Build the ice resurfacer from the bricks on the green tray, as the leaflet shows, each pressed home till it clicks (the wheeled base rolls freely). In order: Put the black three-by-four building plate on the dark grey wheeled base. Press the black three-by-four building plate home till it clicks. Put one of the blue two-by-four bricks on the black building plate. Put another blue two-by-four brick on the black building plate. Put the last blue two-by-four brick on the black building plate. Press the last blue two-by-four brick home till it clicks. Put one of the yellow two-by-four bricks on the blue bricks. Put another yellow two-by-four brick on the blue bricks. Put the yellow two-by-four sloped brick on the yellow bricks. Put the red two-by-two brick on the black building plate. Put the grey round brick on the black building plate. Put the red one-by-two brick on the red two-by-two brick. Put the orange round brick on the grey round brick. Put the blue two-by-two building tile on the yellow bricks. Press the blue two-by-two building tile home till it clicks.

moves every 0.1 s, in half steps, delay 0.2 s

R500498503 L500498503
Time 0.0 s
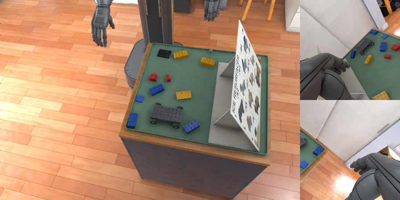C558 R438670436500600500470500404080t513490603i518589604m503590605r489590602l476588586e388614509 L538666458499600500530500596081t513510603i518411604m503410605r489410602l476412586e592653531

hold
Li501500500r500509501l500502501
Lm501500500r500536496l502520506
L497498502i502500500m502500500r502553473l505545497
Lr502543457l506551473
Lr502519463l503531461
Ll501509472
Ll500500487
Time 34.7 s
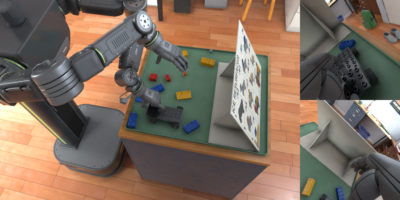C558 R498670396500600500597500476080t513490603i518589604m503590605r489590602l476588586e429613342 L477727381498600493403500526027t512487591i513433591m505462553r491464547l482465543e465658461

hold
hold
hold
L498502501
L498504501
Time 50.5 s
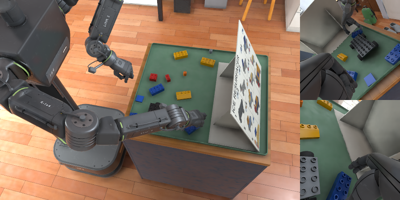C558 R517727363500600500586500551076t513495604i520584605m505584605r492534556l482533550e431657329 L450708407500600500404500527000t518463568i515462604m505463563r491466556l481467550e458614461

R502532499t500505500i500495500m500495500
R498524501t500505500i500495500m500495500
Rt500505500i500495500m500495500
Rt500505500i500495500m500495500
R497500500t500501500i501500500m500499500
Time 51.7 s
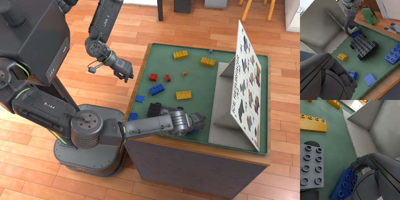C558 R518733363500600500581500558059t513504604i520575605m505575605r492534552l483533547e432664332 L450708407500600500404500527000t518463568i515462604m505463563r491466556l481467550e458614461

R497474502
R496466501i500490500m500490499r500500498l500500498
R496460501e501474492
R497462500e503474495
R497468502r500501498l500501498
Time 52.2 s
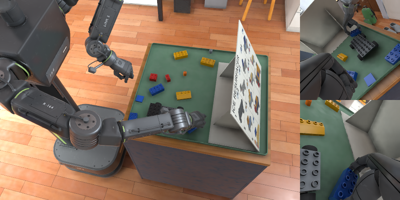C558 R518728363500600500581500558058t513504605i520575605m505575605r492534550l482534545e431660330 L450708407500600500404500527000t518463568i515462604m505463563r491466556l481467550e458614461

R498478501
hold
hold
Rr499501499
hold
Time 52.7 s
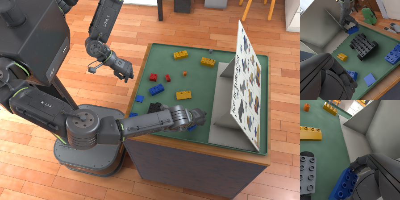C558 R518724363500600500581500558058t513504605i520575605m505575605r492535547l482535543e431657330 L450708407500600500404500527000t518463568i515462604m505463563r491466556l481467550e458614461

hold
R477484510500486500500
R459474519500472500500
R440466530500460500500
R427468537501454502500
R420472540501450502500
R417478540501448502500e481494469
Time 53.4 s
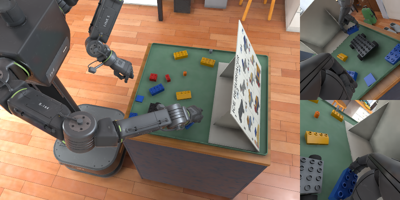C558 R512720366500600500572500569058t513504605i520575605m505575605r491535547l482535543e429655324 L450708407500600500404500527000t518463568i515462604m505463563r491466556l481467550e458614461

R415486541501448502500e482496474
R415494541501448502500
R418506542501450502500
R427516537501454502500
R448526528501466502500
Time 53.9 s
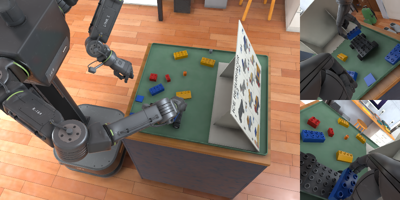C558 R496717374500600500544500590058t513504605i520575605m505575605r491535547l482535543e425654318 L450708407500600500404500527000t518463568i515462604m505463563r491466556l481467550e458614461

R470530516500480500500
R486522508500490500500
hold
hold
R497500500
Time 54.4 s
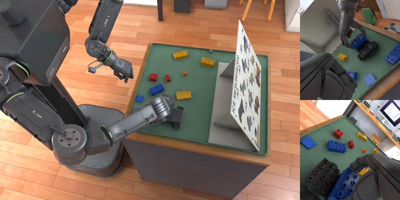C558 R488722379500600500526500596058t513504605i520575605m505575605r491535547l482535543e424658318 L450708407500600500404500527000t518463568i515462604m505463563r491466556l481467550e458614461

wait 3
R496500501
R496502501
R494504502
R496504501
R496504501
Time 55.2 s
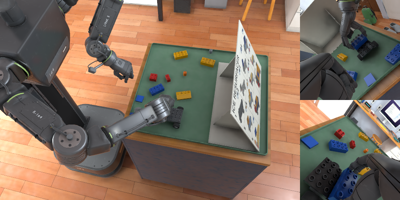C558 R488723379500600500526500597058t513504605i520575605m505575605r491535547l482535543e424659318 L450708407500600500404500527000t518463568i515462604m505463563r491466556l481467550e458614461

R498504501t502520499i499490500r500501500
R498504504
R501502507
R499502506
R500500503
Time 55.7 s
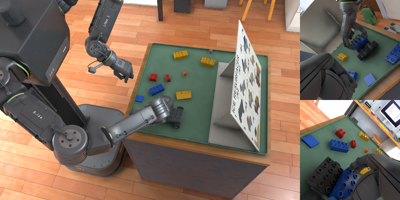C558 R488724379500600500526500597058t514504605i520575605m505575605r491536547l482535543e424659318 L450708407500600500404500527000t518463568i515462604m505463563r491466556l481467550e458614461

R498500501
hold
hold
hold
R498504501t502532495i499485499m499486498
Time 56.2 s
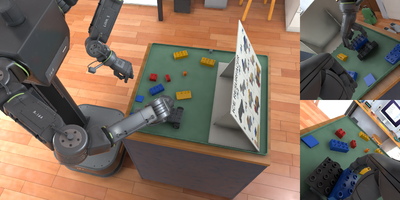C558 R488724379500600500526500597058t514503605i520574605m505574605r491536547l482535543e424659318 L450708407500600500404500527000t518463568i515462604m505463563r491466556l481467550e458614461

R498508501t503541490i498480498m499481496
R498510501t503542490
R497514502i499479498
R498518501m500480496 L498500501
R498522501
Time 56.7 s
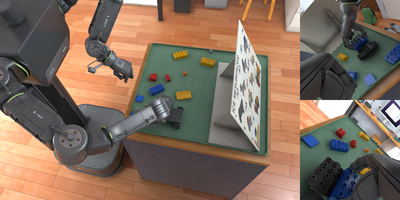C558 R488724379500600500526500597057t513504605i519574605m505574605r491536547l482535543e424660318 L450708407500600500404500527000t518463568i515462604m505463563r491466556l481467550e458614461

R498526501
R498528501e502510506
R498528501e506506508
Re506508508
hold
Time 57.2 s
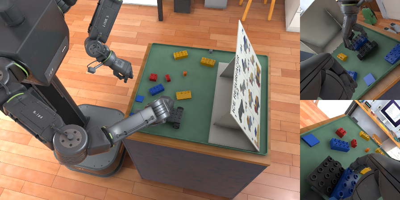C558 R488725379500600500526500597057t513503604i520573605m505573605r491536547l482535543e424660319 L450708407500600500404500527000t518463568i515462604m505463563r491466556l481467550e458614461

hold
hold
hold
R496522501498500501500
R496520501t501531495i499486499m500487498
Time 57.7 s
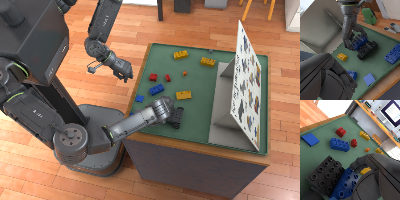C558 R488725379500600500526500597057t513503604i520573605m505573604r491536547l482535543e424660319 L450708407500600500404500527000t518463568i515462604m505463563r491466556l481467550e458614461

R497512500t500509500i500496500m500496500
R498504501500500500500t500499500i500501500m500501500
R498502501t500499500i500501500m500501500
R498496501t500498500i500502500m500501500
R496492501t500499500i500502500m500502500
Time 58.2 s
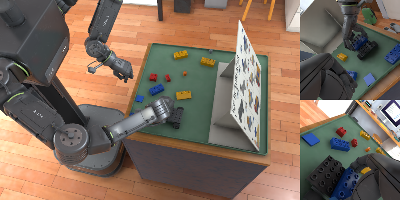C558 R488726379500600500526500597061t513501604i520575605m505574604r491536547l482535543e424660319 L450708407500600500404500527000t518463568i515462604m505463563r491466556l481467550e458614461

R496492501t500495500i500506500m500506500r500500501l500500501
Rt500497500i500505500m500506501r500498503l500499503
R498494501t500499500m500503501r500498505
R498492501r500499503l501499504
R497486502500498500500l500500503
